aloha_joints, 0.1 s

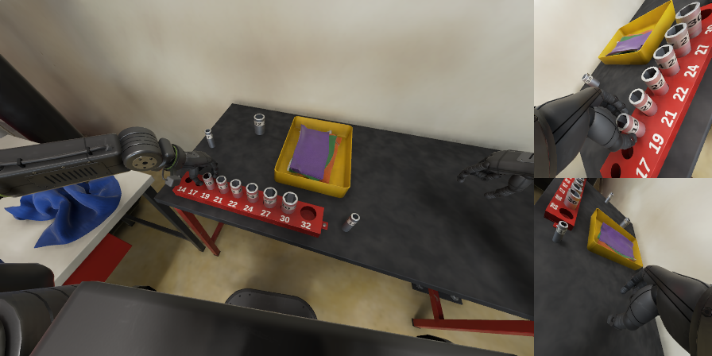R joints 90 98 -80 111 108 -65 -37, 419 -419 178, 10 -10 -99, 70 71 0, 25, tips 12 13 105, 13 66 105, 5 37 62, -8 34 56, -18 33 50. L joints 103 79 -114 131 70 -45 24, 430 237 76, 0 0 -100, -82 57 0, 31, tips 13 -18 104, 20 -62 106, 5 -61 105, -9 -34 55, -18 -33 49. Torso joints 589. Base. Head 8 52. Camera 127 10 502, 61 9 -79, 14 -99 0
[1.796, 1.386, -1.986, 2.278, 1.227, -0.788, 0.410, 0.39, 0.013, -0.018, 0.104, 0.020, -0.062, 0.106, 0.005, -0.061, 0.105, -0.009, -0.034, 0.055, -0.018, -0.033, 0.049, 1.568, 1.714, -1.388, 1.942, 1.890, -1.127, -0.641, 0.31, 0.012, 0.013, 0.105, 0.013, 0.066, 0.105, 0.005, 0.037, 0.062, -0.008, 0.034, 0.056, -0.018, 0.033, 0.050, 0.589, 0.000, 0.000, 0.000, 0.140, 0.907]

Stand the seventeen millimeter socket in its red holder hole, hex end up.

[1.845, 1.387, -1.940, 2.269, 1.326, -0.849, 0.365, 0.39, 0.012, -0.018, 0.104, 0.020, -0.061, 0.105, 0.005, -0.061, 0.105, -0.009, -0.034, 0.055, -0.018, -0.033, 0.049, 1.568, 1.714, -1.388, 1.942, 1.890, -1.127, -0.641, 0.31, 0.012, 0.014, 0.105, 0.013, 0.065, 0.105, 0.005, 0.037, 0.062, -0.008, 0.034, 0.055, -0.018, 0.033, 0.050, 0.589, 0.000, 0.000, 0.000, 0.141, 0.907]
